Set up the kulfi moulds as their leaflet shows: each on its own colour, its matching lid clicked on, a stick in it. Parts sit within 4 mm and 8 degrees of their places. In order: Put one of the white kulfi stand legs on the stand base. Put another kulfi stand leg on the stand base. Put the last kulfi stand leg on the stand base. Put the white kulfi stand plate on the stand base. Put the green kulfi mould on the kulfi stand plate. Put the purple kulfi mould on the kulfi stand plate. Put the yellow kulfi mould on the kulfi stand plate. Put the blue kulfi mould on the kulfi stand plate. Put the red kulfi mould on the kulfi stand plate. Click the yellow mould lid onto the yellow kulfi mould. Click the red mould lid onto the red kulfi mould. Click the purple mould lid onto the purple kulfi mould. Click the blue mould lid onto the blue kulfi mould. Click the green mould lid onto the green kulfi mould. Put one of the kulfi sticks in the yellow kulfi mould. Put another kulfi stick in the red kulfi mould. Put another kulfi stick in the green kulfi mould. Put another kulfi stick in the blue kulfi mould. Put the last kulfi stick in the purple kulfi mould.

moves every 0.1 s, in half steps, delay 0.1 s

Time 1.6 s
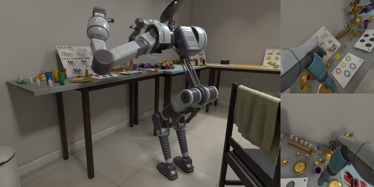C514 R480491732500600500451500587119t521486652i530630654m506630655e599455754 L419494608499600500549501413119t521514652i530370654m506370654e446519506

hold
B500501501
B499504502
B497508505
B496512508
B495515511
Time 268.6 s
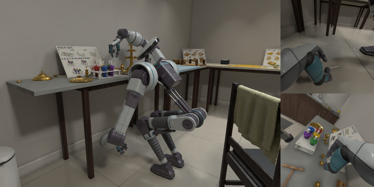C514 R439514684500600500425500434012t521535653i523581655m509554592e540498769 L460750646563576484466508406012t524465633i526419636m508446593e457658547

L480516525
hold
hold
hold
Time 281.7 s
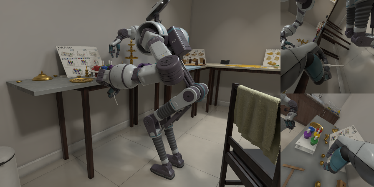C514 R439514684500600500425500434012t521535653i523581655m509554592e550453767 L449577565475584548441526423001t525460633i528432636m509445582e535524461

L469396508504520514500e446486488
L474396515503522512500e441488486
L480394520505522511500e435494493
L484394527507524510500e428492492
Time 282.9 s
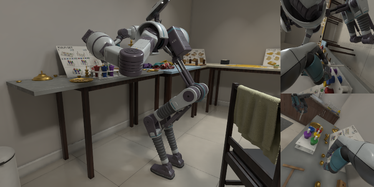C514 R439514684500600500425500434012t521535653i523581655m509554592e550453767 L439518589483573566411517458001t525460633i528432636m509445582e481512461

L462454592510502508500e393450530
L461464590510502508500e399446533
L461470586510500508500e413448531
L469476569507500507500e431454529
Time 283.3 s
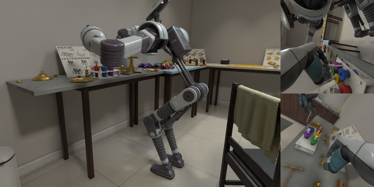C514 R439514684500600500425500434012t521535653i523581655m509554592e550453767 L431509608481569570409515461001t525460633i528432636m509445582e460500467

L477484549506500506500
L486492526
hold
Lt501497499i500503499
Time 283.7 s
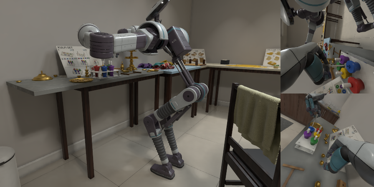C514 R439514684500600500425500434012t521535653i523581655m509554592e550453767 L427506617480566572409514462001t525460633i528432636m509445582e453496471

Li500502499m500500501
Lm500500502
Lm500500503
L501498502t500497499
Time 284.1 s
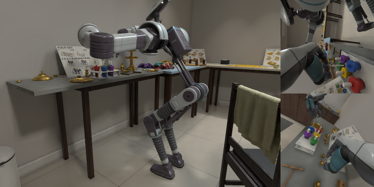C514 R439514684500600500425500434012t521535653i523581655m509554592e550453767 L427506617479566572409514462001t525460633i527432636m509445583e453496470

hold
hold
hold
L499508498
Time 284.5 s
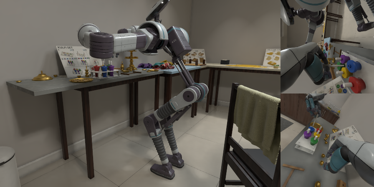C514 R439514684500600500425500434012t521535653i523581655m509554592e550453767 L427506617479566572409514462001t525460633i527432636m509445585e453496470

L498516497
L498522497499500503500
L498520497
L499512498
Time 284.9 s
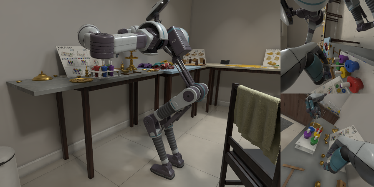C514 R439514684500600500425500434012t521535653i523581655m509554592e550453767 L427509616479566572409513462001t525460633i527432636m509445585e454497470

hold
hold
L500504500
L500508500
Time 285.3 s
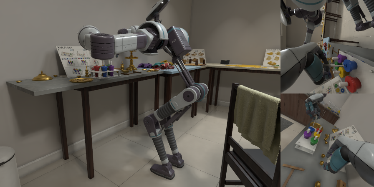C514 R439514684500600500425500434012t521535653i523581655m509554592e550453767 L427510616479566572409512462001t525460633i527432636m509445585e454497470

L500510500
L500514500
L500524500
L502536499
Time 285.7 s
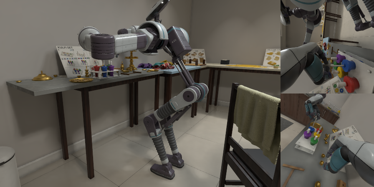C514 R439514684500600500425500434012t521535653i523581655m509554592e550453767 L427514616479566572409512462001t525460633i527432636m509445585e455497470

L502542499
L501544497e508498494
L499544498
L500540500
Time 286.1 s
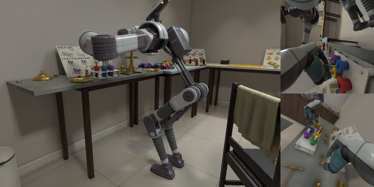C514 R439514684500600500425500434012t521535653i523581655m509554592e550453767 L427523616479566572409513462001t525460633i527432636m509445585e457498469

L500532500
L502524499
hold
hold
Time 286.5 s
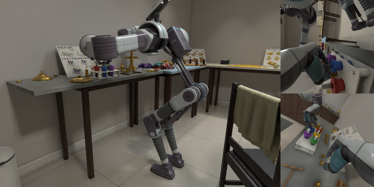C514 R439514684500600500425500434012t521535653i523581655m509554592e550453767 L427528616479566572409513462001t525459633i527432636m509445585e457498468

hold
Lt500498500
Lt500499500i500501500
Lt500501500i500499500
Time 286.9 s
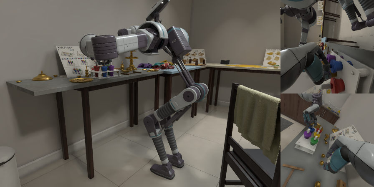C514 R439514684500600500425500434012t521535653i523581655m509554592e550453767 L427527616479566572409513462001t524460634i527432636m509445585e457498468

hold
L498500501t500502500i500499500
Li500498500
Lt500504500i499492500m500500503
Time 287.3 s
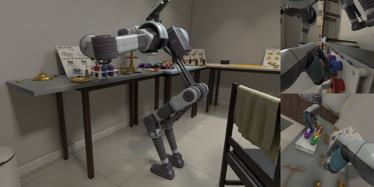C514 R439514684500600500425500434012t521535653i523581655m509554592e550453767 L427527616479566572409513462003t524461634i527430636m509445585e457498468

Lt500507500i499489499m500500506
Lt500509500i498488499m500500506
Lt500506500m500500505
Lt500502500
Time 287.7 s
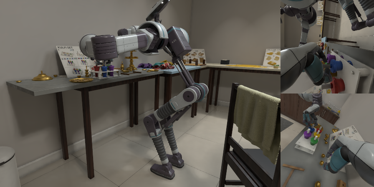C514 R439514684500600500425500434012t521535653i523581655m509554592e550453767 L427527616479566572409513462017t524469634i526418635m509445591e457498468

Lt500499500
Lt500498500m500500501
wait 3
L501498497
L506484484
L511470469
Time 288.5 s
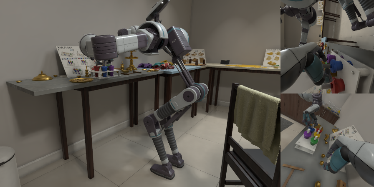C514 R439514684500600500425500434012t521535653i523581655m509554592e550453767 L427527616479566572409513462016t524468634i525417635m509446593e458499468

L513460458
L510458453
L499456448e541522485
L486456442e534520490
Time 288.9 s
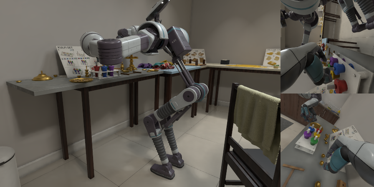C514 R439514684500600500425500434012t521535653i523581655m509554592e550453767 L429519607478566572409512461016t524468634i525416635m509445593e467505464

L468458437e524516493
L453460433e516510495
L444462429e508502497
L443464432
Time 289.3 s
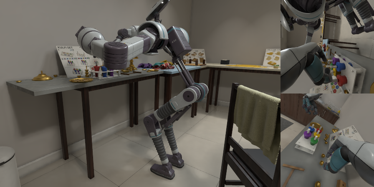C514 R439514684500600500425500434012t521535653i523581655m509554592e550454767 L422510593478566572409512461016t524468634i525416635m509445593e472508463

L452470445
L464478459
L478488478
R500500500
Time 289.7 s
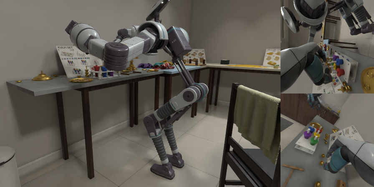C514 R439514684500600500425500434012t521535653i523581655m509554592e550453767 L413505582479566572409513462016t524468634i525416635m509445593e471509464

hold
hold
hold
hold
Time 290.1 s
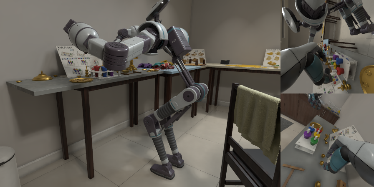C514 R439514684500600500425500434012t521535653i523581655m509554592e550453767 L413505582479566572409512462016t524468634i525416635m509445593e471509464

hold
hold
hold
hold
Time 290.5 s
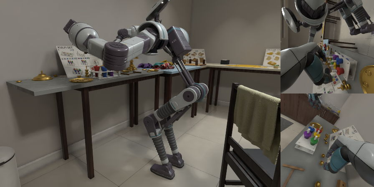C514 R439514684500600500425500434012t521535653i523581655m509554592e550453767 L413505582479566572409512461016t524468634i525416635m509445593e471509464

hold
hold
hold
hold
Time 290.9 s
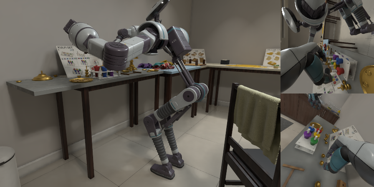C514 R439514684500600500425500434012t521535653i523581655m509554592e550453767 L413505582479566572409512461016t524468634i525416635m509445593e471508464

done
